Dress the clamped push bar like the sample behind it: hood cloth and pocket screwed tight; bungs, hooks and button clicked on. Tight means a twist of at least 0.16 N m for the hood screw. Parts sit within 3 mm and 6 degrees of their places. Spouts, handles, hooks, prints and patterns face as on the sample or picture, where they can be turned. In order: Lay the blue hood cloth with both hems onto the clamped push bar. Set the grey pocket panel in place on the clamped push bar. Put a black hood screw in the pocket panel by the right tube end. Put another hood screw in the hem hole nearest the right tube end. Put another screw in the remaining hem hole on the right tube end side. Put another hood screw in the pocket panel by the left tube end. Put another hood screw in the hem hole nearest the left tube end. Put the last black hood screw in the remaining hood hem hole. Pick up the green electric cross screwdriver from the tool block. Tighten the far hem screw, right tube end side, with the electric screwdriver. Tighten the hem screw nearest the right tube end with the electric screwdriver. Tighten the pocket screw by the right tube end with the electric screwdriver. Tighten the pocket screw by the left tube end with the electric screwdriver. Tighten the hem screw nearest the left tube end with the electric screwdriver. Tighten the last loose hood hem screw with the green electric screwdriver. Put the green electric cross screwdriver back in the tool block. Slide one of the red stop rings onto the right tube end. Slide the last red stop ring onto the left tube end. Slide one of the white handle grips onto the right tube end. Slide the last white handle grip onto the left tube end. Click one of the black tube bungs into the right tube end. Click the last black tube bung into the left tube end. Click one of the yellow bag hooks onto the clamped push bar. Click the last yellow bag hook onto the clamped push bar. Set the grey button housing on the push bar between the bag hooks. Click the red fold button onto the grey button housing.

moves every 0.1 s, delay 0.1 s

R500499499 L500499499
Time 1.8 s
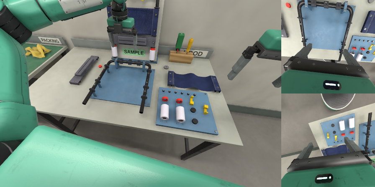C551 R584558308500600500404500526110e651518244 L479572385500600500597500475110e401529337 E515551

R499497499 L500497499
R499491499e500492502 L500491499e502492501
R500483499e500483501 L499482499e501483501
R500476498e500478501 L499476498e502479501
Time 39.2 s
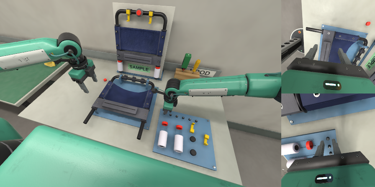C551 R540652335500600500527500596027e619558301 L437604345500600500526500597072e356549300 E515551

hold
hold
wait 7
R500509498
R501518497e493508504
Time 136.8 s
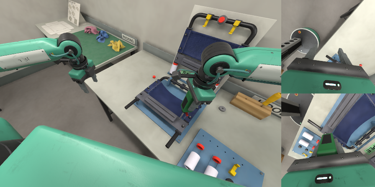C551 R550597314500600500498500600042e638537282 L437605345500600500526500597072e356548301 E515551

R465498536e463498533
R465497535e462498530
R464497535
R464497535
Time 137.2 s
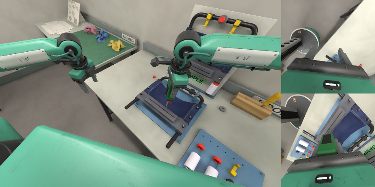C551 R532597332500600499498501600042e617536300 L437605345500600500526500597072e356548300 E515551

R464497536501501500500
R465498536
R466498535
R469497532500500501500
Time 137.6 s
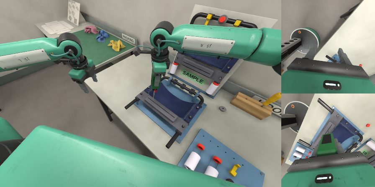C551 R518596346501600500499500600042e603537308 L437605345500600500526500597072e356548300 E515551

R473497528
R480498521
R487498513
R494500507
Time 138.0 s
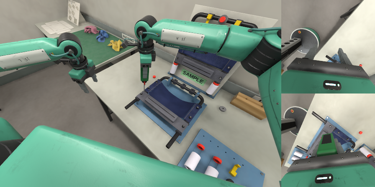C551 R505596359500600499499501600042e587538313 L437605345500600500526500597072e357548300 E515551

R498501503
R500501500
R500501499
hold
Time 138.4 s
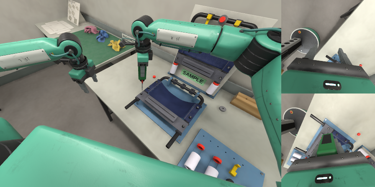C551 R503597362500600500499500600042e584539314 L437604345500600500526500597072e356548300 E515551

hold
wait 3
R502498498
hold
hold
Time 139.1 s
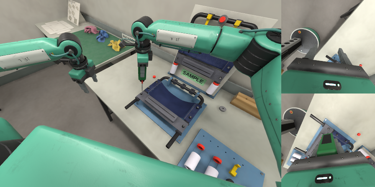C551 R503597362500600500499500600042e585539314 L437605345500600500526500597072e357548300 E515551

hold
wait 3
R498505499500501500500
R496512500
R497512500
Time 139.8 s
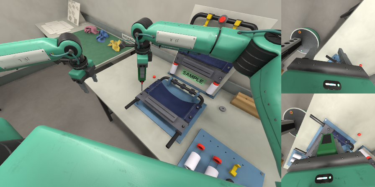C551 R502600362500600500499500600042e583541315 L437605345500600500526500597072e356548300 E515551

R499509500501500500500
R500507499
R501506498
R501504499
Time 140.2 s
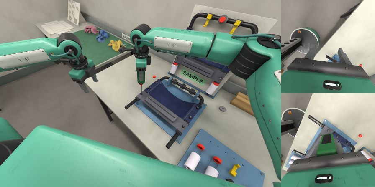C551 R501604362500600500499500600042e583543315 L437604345500600500526500597072e356548300 E515551

hold
hold
hold
hold
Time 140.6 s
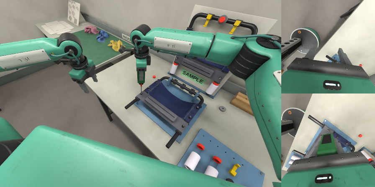C551 R501604363500600500499500600042e583543315 L437605345500600500526500597072e357548300 E515551

hold
hold
hold
hold
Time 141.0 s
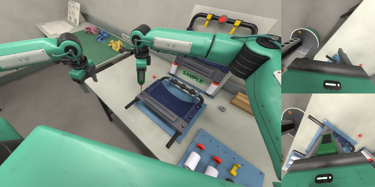C551 R501604363500600500499500600042e583543315 L437605345500600500526500597072e357548300 E515551

hold
hold
R500503499
hold
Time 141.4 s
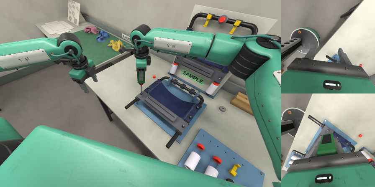C551 R501604363501600500499500600042e583543315 L437605345500600500526500597072e357548300 E515551

hold
hold
hold
hold
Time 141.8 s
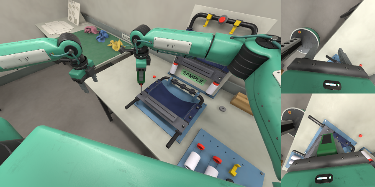C551 R501604363501600500499500600042e582543315 L437605345500600500526500597072e357548300 E515551

hold
hold
hold
R501503499
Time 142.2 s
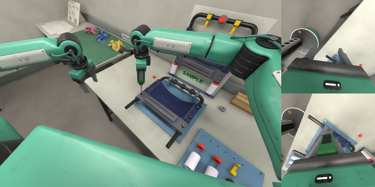C551 R501605363501600500499500600042e582543315 L437605345500600500526500597072e357548300 E515551

hold
hold
hold
hold
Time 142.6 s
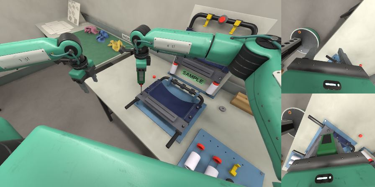C551 R501605363501600500499500600042e583543315 L437605345500600500526500597072e357548300 E515551

hold
hold
hold
R501503499
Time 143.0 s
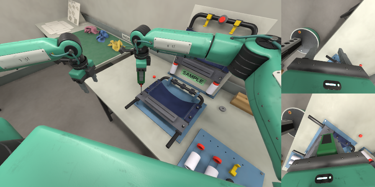C551 R501605363501600500499500600042e583543315 L437605345500600500526500597072e357548300 E515551

hold
hold
hold
hold
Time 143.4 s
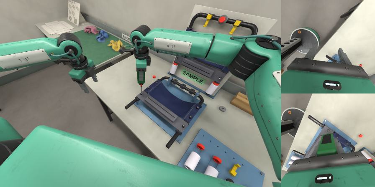C551 R501605363500600500499500600042e583543315 L437605345500600500526500597072e357548300 E515551

R501503499
hold
hold
hold
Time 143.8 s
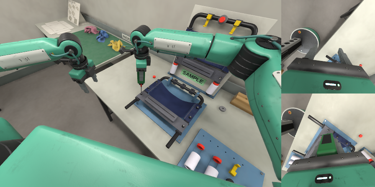C551 R501605363500600500499500600042e583544315 L437605345500600500526500597072e357548300 E515551

R501503499
hold
hold
hold
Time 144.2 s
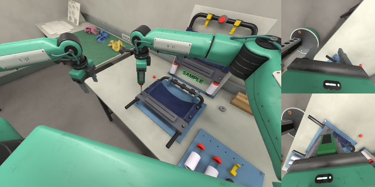C551 R501605363500600500499500600042e583544315 L437605345500600500526500597072e357548300 E515551

hold
hold
R501503499
hold
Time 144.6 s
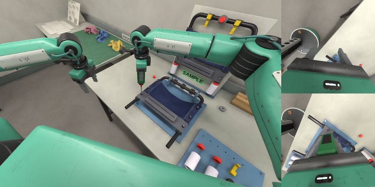C551 R501605363500600500499500600042e583544315 L437605345500600500526500597072e357548300 E515551

hold
hold
hold
hold
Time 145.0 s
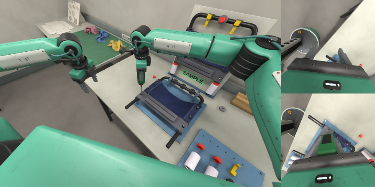C551 R501605363500600500499500600042e583544315 L437605345500600500526500597072e357548300 E515551

hold
hold
hold
R500503498
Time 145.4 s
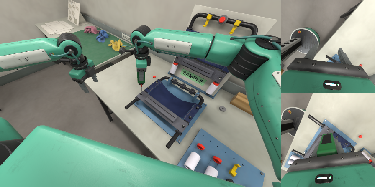C551 R501605363500600500497500600042e583544315 L437605345500600500526500597072e356548300 E515551

R500500498
R501494499501501500500
R505487503
R516480512
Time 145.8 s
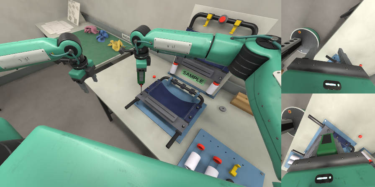C551 R502605362500600499497501600042e583543315 L437605345500600500526500597072e357548300 E515551

R526474521
R528483521
R524490519500501500500
R518493515
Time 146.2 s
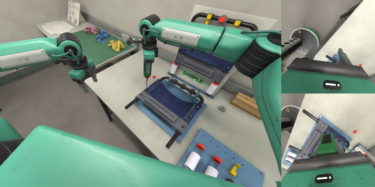C551 R512598372500600501499499600042e586541314 L437604345500600500526500597072e356548300 E515551

R512495509
R507498504
R504500501
R502501499
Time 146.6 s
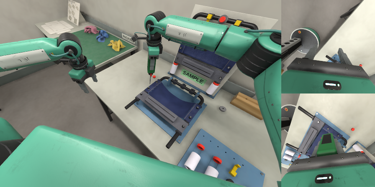C551 R516597376500600500499500600042e587541314 L437605345500600500526500597072e356548300 E515551

hold
hold
hold
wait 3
R498506499
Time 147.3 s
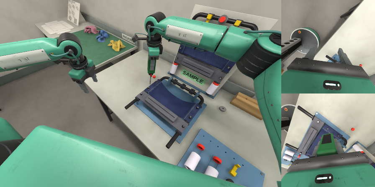C551 R516597376500600500499500600042e587541314 L437605345500600500526500597072e356548300 E515551

R495513498499500500500
R496513498
R498509499
R500508498
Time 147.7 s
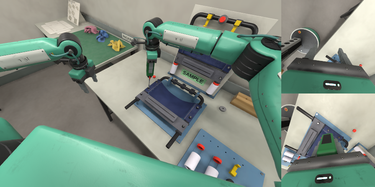C551 R514603376501600499499501600042e586544314 L437605345500600500526500597072e357548300 E515551

R501507498
hold
hold
hold
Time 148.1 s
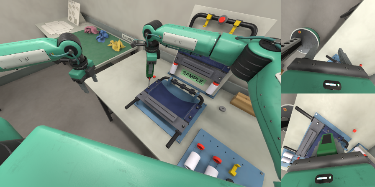C551 R514604376501600500499500600042e586545315 L437605345500600500526500597072e356548300 E515551

hold
R501504498
hold
hold
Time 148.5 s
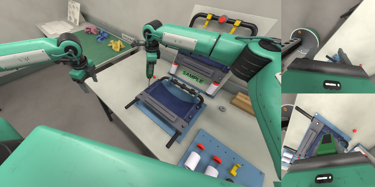C551 R514604376501600500499500600042e586545315 L437605345500600500526500597072e356548300 E515551

hold
hold
R500504498
hold
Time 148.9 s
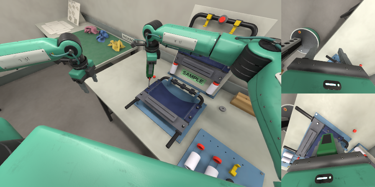C551 R514604376501600500499500600042e586545315 L437605345500600500526500597072e356548300 E515551

hold
hold
hold
hold
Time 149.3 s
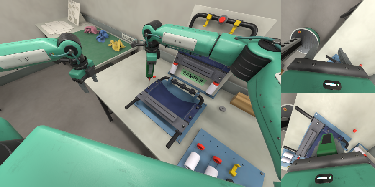C551 R514604376501600500499500600042e586545315 L437605345500600500526500597072e356548300 E515551

hold
hold
R501504498
hold
